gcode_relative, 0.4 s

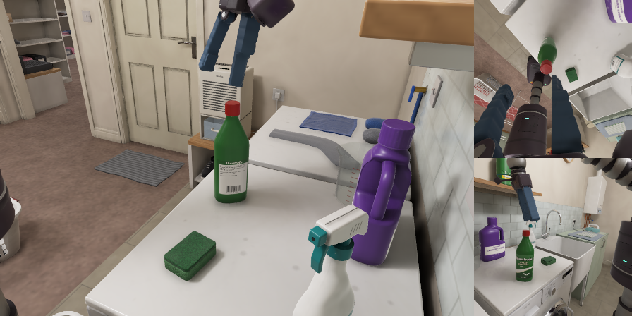R 656 -78 323, -22 -8 -97, 33 -94 0, 97. Camera 399 -722 500, 34 81 -47, 93 -37 3

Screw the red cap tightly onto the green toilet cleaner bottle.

G91 G1 X-26.2 Y5.9 Z48.1 A-0.1 B-0.2 C0.1 S115.9
